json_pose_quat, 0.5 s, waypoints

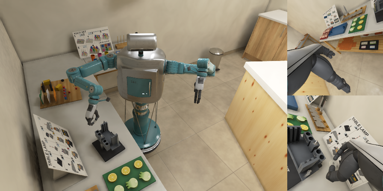R 564 -225 182, 2 7 -100, 96 -29 0, 12, tips 17 23 107, 19 55 109, 6 45 63. L 309 420 302, 0 0 -100, -100 0 0, 96, tips 15 12 123, 21 -106 124, 4 -106 125. Base. Camera 1310 196 1129, -75 -10 -66, -15 99 3
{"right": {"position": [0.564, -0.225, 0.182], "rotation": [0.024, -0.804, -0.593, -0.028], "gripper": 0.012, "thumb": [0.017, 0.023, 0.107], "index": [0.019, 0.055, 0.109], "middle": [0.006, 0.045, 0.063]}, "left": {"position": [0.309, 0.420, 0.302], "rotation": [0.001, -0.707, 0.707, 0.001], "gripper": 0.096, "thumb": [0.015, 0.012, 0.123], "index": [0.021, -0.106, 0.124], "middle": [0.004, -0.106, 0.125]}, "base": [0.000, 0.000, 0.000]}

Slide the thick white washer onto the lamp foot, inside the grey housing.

{"right": {"position": [0.636, -0.160, 0.182], "rotation": [0.024, -0.849, -0.527, -0.036], "gripper": 0.000, "thumb": [0.017, 0.025, 0.105], "index": [0.020, 0.049, 0.105], "middle": [0.006, 0.045, 0.062]}, "left": {"rotation": [0.000, -0.707, 0.707, 0.000]}}
